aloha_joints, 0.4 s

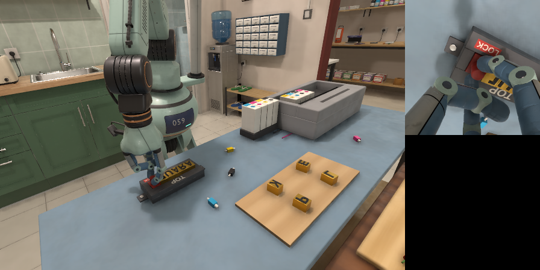R joints 35 36 107 5 31 -125, 374 -286 51, -2 -2 -100, 6 100 -2, 23, tips 0 29 102, 13 7 149, -14 7 148. Torso joints 282. Base. Camera 802 -419 371, -73 52 -45, 61 79 -7
[0.608, 0.633, 1.862, 0.089, 0.548, -2.189, 0.16, 0.000, 0.029, 0.102, 0.013, 0.007, 0.149, -0.014, 0.007, 0.148, 0.282, 0.000, 0.000, 0.000]

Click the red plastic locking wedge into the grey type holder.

[0.610, 0.628, 1.861, 0.092, 0.553, -2.192, 0.24, 0.000, 0.028, 0.102, 0.021, 0.012, 0.148, -0.021, 0.011, 0.147, 0.282, 0.000, 0.000, 0.000]
